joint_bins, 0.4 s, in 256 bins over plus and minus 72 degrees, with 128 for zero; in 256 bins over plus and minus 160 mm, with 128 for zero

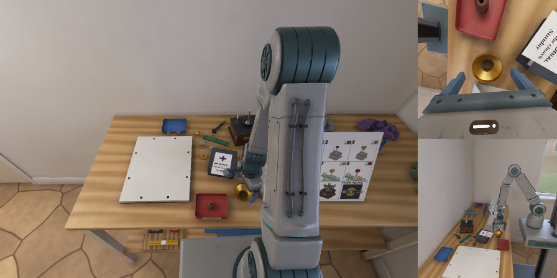R joints 1 32 -2 141 11 7 59, 372 -18 78, 0 0 -100, 96 30 0, 104. Torso joints 591. Base. Head -3 49. Camera 0 146 800, 66 -3 -75, -5 -100 0

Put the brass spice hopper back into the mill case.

131 137 131 127 129 120 127 241 128 128 128 128 128 128
